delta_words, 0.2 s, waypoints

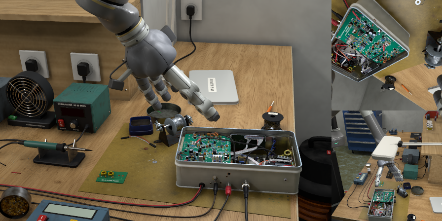R 27 386 813, 51 85 13, -49 16 86, 152, tips 0 -92 176, 30 90 178, 0 90 178, -30 90 178. Camera 533, -1 45 90, 100 3 0

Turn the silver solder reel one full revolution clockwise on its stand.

R right 5 down 17 away 21 tipaway 1 ccw 1 tipright 4i500500500m500500500r500500500
